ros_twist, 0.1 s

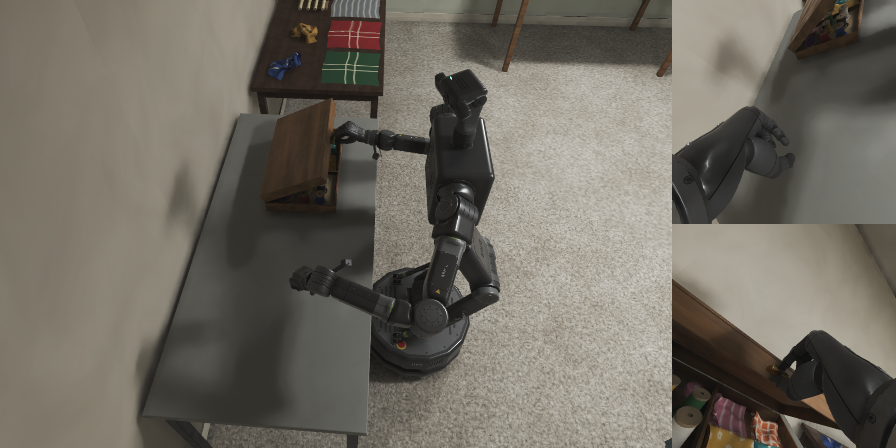R 429 -374 1011, 86 -10 -50, 50 0 87, 0, tips 16 37 123, 16 54 125, 7 45 62, -10 43 56, -22 42 50. L 447 369 1028, 0 0 -100, -67 74 0, 5, tips 15 -32 124, 16 -61 125, 7 -44 74, -9 -41 66, -21 -39 60. Base. Camera 281 1131 2336, 6 -62 -78, -100 -8 -2

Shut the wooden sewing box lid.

right_twist: {linear: {x: -0.038, y: 0.002, z: -0.073}, angular: {x: 0.07, y: -0.13, z: 0.09}}
right_gripper: {position: 0.000}
right_thumb: {thumb_x: 0.000, thumb_y: 0.000, thumb_z: 0.000}
right_index: {index_x: 0.000, index_y: 0.000, index_z: 0.000}
right_middle: {middle_x: 0.000, middle_y: 0.000, middle_z: 0.000}
right_ring: {ring_x: 0.000, ring_y: 0.000, ring_z: 0.000}
right_little: {little_x: 0.000, little_y: 0.000, little_z: 0.000}
left_twist: {linear: {x: 0.000, y: 0.000, z: 0.000}, angular: {x: 0.00, y: 0.00, z: 0.00}}
left_gripper: {position: 0.006}
left_thumb: {thumb_x: 0.000, thumb_y: 0.000, thumb_z: 0.000}
left_index: {index_x: 0.000, index_y: 0.000, index_z: 0.000}
left_middle: {middle_x: 0.000, middle_y: 0.000, middle_z: 0.000}
left_ring: {ring_x: 0.000, ring_y: 0.000, ring_z: 0.000}
left_little: {little_x: 0.000, little_y: 0.000, little_z: 0.000}
cmd_vel: {linear: {x: 0.000, y: 0.000}, angular: {z: 0.00}}
